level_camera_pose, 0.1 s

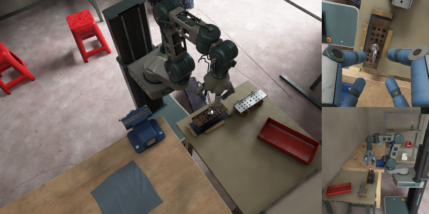R 155 786 516, 0 100 1, 0 1 -100, 57, tips 0 -35 158, 41 0 158, 0 41 158, -41 0 158. Base. Camera 1874, -8 85 52, 100 10 0
R539697379500600501500501400057t500500500i500500500m500500500r500500500 B500500500

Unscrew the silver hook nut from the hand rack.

R539700380500600500479500402039t500506500i487500500m500487500r513500500
